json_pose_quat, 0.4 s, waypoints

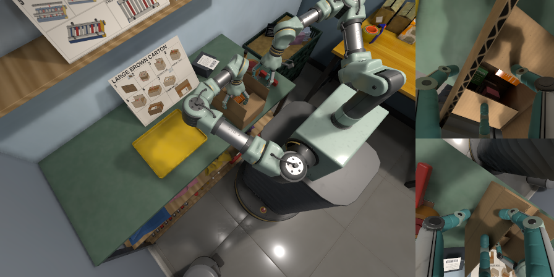R 399 -121 991, 0 26 -97, 0 97 26, 59, tips 0 -38 147, 33 19 147, -32 19 147. L 445 37 935, 0 0 -100, 87 -50 0, 103, tips 0 60 147, 51 -30 147, -51 -30 147. Base. Camera 77 506 1782, 32 -24 -91, -68 -73 -5
{"right": {"position": [0.399, -0.121, 0.991], "rotation": [0.001, 0.001, -0.991, -0.131], "gripper": 0.059, "thumb": [0.000, -0.038, 0.147], "index": [0.033, 0.019, 0.147], "middle": [-0.032, 0.019, 0.147]}, "left": {"position": [0.445, 0.037, 0.935], "rotation": [0.001, 0.865, 0.502, 0.001], "gripper": 0.103, "thumb": [0.000, 0.060, 0.147], "index": [0.051, -0.030, 0.147], "middle": [-0.051, -0.030, 0.147]}, "base": [0.000, 0.000, 0.000]}

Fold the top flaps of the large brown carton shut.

{"right": {"position": [0.400, -0.091, 0.980], "rotation": [-0.001, 0.001, -0.987, -0.158], "gripper": 0.060, "thumb": [0.000, -0.038, 0.146], "middle": [-0.033, 0.019, 0.146]}, "left": {"position": [0.445, 0.037, 0.931], "rotation": [-0.002, 0.865, 0.502, 0.001], "gripper": 0.107, "thumb": [0.000, 0.061, 0.147], "index": [0.051, -0.030, 0.146], "middle": [-0.055, -0.031, 0.146]}}
